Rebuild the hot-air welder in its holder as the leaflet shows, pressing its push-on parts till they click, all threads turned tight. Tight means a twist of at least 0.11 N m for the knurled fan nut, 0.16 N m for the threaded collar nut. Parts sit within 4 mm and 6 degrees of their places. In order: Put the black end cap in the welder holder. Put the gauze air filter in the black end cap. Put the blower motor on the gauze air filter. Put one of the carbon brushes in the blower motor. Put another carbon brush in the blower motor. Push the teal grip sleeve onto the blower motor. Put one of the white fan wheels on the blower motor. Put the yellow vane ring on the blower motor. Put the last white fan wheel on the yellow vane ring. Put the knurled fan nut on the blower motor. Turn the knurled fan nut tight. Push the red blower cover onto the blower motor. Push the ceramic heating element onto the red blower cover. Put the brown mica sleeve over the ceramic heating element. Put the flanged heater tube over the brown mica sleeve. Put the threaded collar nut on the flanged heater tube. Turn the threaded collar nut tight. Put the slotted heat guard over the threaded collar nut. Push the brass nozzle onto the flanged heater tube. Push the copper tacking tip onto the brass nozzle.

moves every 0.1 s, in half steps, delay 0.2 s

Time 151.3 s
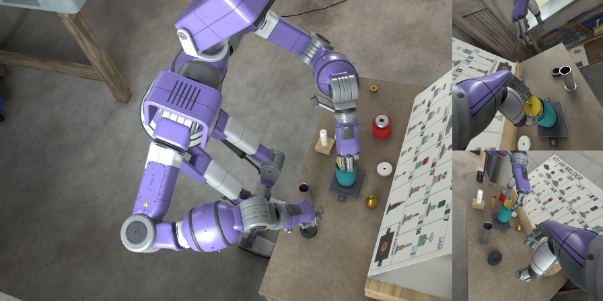C555 R472831401500600500591500541059t515510624i524584626m506583625r490540566e378790385 L506841452500600500501500600039t515483624i524429625m506430625r490457556e493822542

Lt501500500i500501500m500501500
Lt500501500i500499500m500499500
Lt500502500i500498500m500498500
Li500497500m500497500
L500498500t500503500i500497500m500497500
L503486502500502500500t500507500i500491500m500489500r500501504
L511474502500504500500t500511500i500486500m500485500r500503506
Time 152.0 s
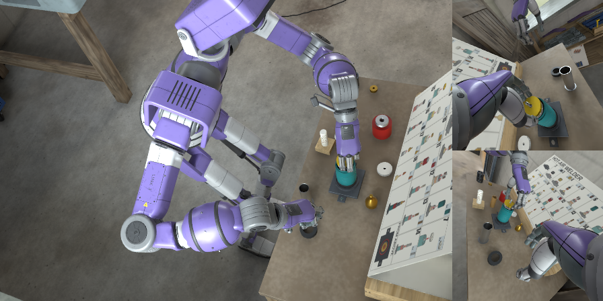C555 R472831401500600500591500541059t515510624i524584626m506583625r490540566e378790386 L506841452500600500501500600044t515486625i524426626m506427626r490457556e493821542

L534480510500510500500i500487500m500486500r500503507
L559498516500516500500t500504500r500501506
L580522523498526499500r500500504
L595542526498536499500
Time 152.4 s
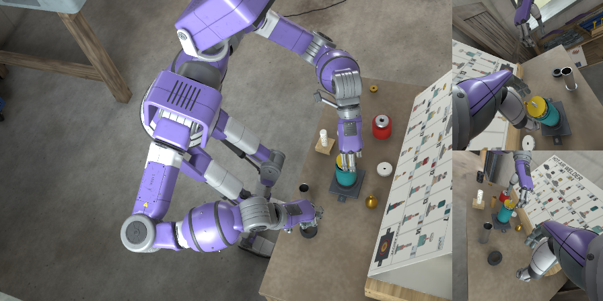C555 R472831401500600500591500541059t515510624i524584626m506583625r490540566e378790385 L512837454500600500507500600069t515496625i524412626m506412626r490460562e497818543

L588570526498542499500r500500502
L571590519497544498500r500500501
L545596512497536498500
L523584505498528499500
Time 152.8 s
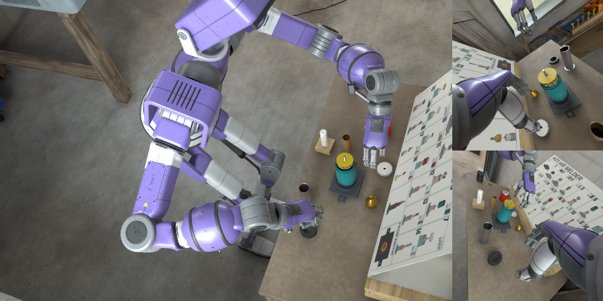C555 R472831401500600500591500541059t515510624i524584626m506583625r490540566e378790386 L530849459500600499533501594070t515496625i524411626m506411626r490460566e502813541

L509564504499518497500
L503544502499510497500
L500524500
L500512500501502498500
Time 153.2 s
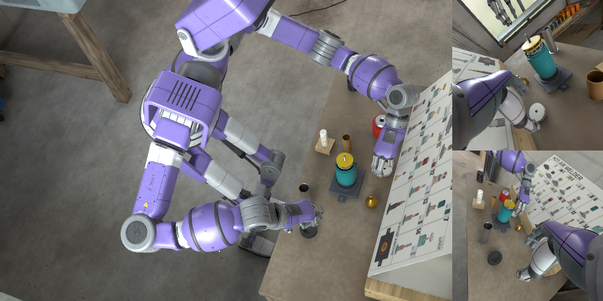C555 R472831401500600500591500541059t515510624i524584626m506583625r490540566e378790385 L535865460500600497550503587070t515496625i524411626m506411626r490460566e501813535

L500506500
hold
hold
hold
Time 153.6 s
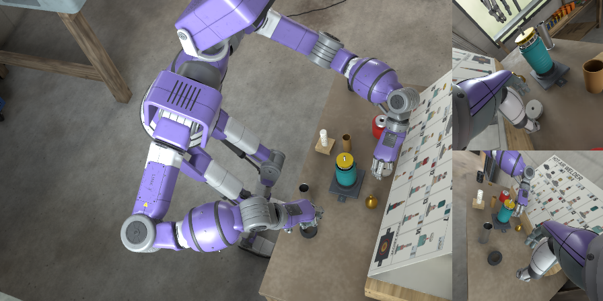C555 R472831401500600500591500541059t515510624i524584626m506583625r490540566e378790385 L535867460501600497551502586070t515496625i524411626m506411626r490460566e501813534

hold
L503516499t500497500i500504500m500505500
L503530499
L501528498t500497500i500504500m500505500
L500518500t500497500i500504500m500505500
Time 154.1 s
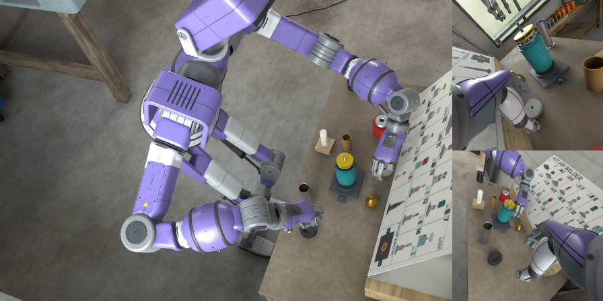C555 R472831401500600500591500541059t515510624i524584626m506583625r490540566e378790386 L535870460501600497551502586065t515494625i524413626m506414626r490460566e500813533

L500510500t500497500i500504500m500505500
Lt500496500i500504500m500505500
Li500505500m500505500
Li500505500m500506500
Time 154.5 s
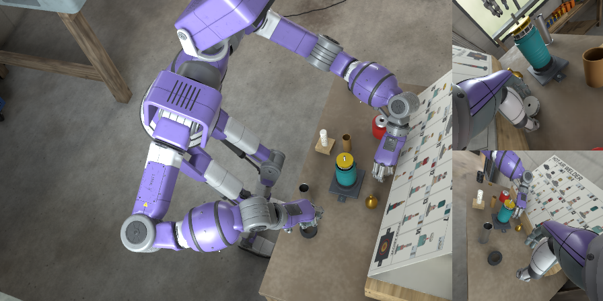C555 R472831401500600500591500541059t515510624i524584626m506583625r490540566e378790386 L535872460501600497551502586059t515493625i524418626m506420626r490460566e500814532

Lt500496500i500505500m500506500
Li500506500m500506500
Lt500495500i500506500m500506500
Li500506500m500506500
